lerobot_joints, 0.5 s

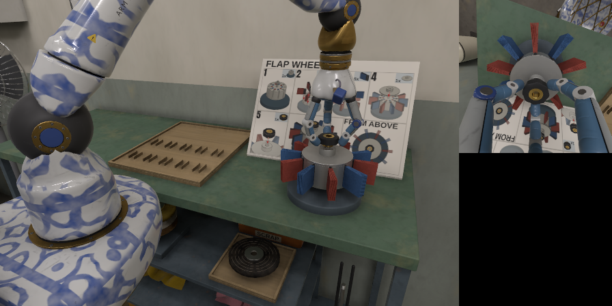R joints 37 33 -7 87 4 60 -122, 441 -347 146, 1 -1 -100, 23 97 -1, 43, tips 0 -30 146, 26 15 147, -25 14 147. Torso joints 502. Base. Camera -208 -443 411, 80 42 -43, 45 -89 -5
{"j1.pos": 36.9, "j2.pos": 32.8, "j3.pos": -7.4, "j4.pos": 86.9, "j5.pos": 4.3, "j6.pos": 59.8, "j7.pos": -121.7, "grip.pos": 31, "thumb_x.pos": 0.0, "thumb_y.pos": -29.9, "thumb_z.pos": 146.3, "index_x.pos": 25.7, "index_y.pos": 15.4, "index_z.pos": 146.7, "middle_x.pos": -25.4, "middle_y.pos": 14.5, "middle_z.pos": 146.6, "t1.pos": 501.5, "forward.pos": 0.0, "left.pos": 0.0, "turn_left.pos": 0.0}

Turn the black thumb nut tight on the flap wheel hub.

{"j1.pos": 34.9, "j2.pos": 32.8, "j3.pos": -10.4, "j4.pos": 87.1, "j5.pos": 6.2, "j6.pos": 59.7, "j7.pos": -108.2, "grip.pos": 23, "thumb_x.pos": 0.0, "thumb_y.pos": -24.4, "thumb_z.pos": 145.7, "index_x.pos": 19.2, "index_y.pos": 11.6, "index_z.pos": 145.3, "middle_x.pos": -18.1, "middle_y.pos": 10.6, "middle_z.pos": 145.4, "t1.pos": 501.5, "forward.pos": 0.1, "left.pos": 0.0, "turn_left.pos": 0.0}
